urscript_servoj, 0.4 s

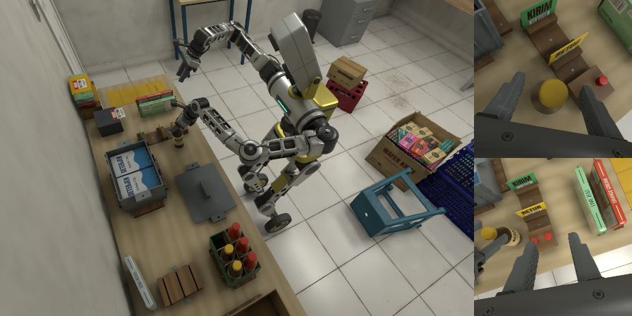R joints 132 75 -107 113 -92 83 42, 457 -352 295, 53 -3 -85, -7 -100 -1, 37. L joints 80 -10 -76 64 -126 67 32, 538 -200 154, 46 -41 -79, -67 -74 0, 65. Torso joints 388. Base. Camera 694 647 1067, -31 -50 -81, -91 41 9
servoj([2.3054, 1.3087, -1.8750, 1.9789, -1.6060, 1.4538, 0.7310]) # right
rq_move(169) # right
servoj([1.3924, -0.1812, -1.3205, 1.1190, -2.1951, 1.1707, 0.5553]) # left
rq_move(104) # left
set_torso([0.388])
set_base([0.000, 0.000, 0.0000])

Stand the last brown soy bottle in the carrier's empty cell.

servoj([1.3902, -0.1805, -1.3222, 1.1193, -2.1964, 1.1686, 0.5562]) # left
rq_move(197) # left
set_base([0.000, 0.000, -0.0003])
